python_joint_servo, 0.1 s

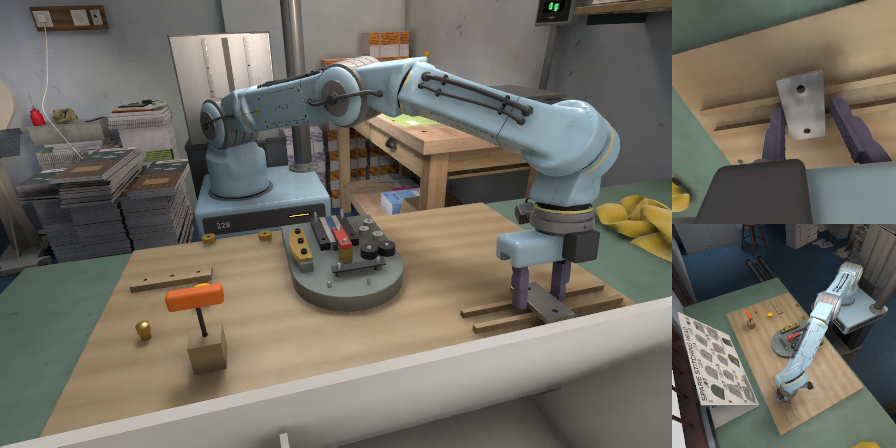R joints -33 72 5 33 -35 80 16, 688 409 35, 18 0 -98, 0 -100 0, 47. Torso joints 507. Camera 1021 46 349, -88 19 -44, 23 97 -4
arm.servo_j([-0.580, 1.255, 0.093, 0.569, -0.603, 1.394, 0.272])
arm.gripper.move(0.047)
torso.move(0.507)

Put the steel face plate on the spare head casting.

arm.gripper.move(0.007)
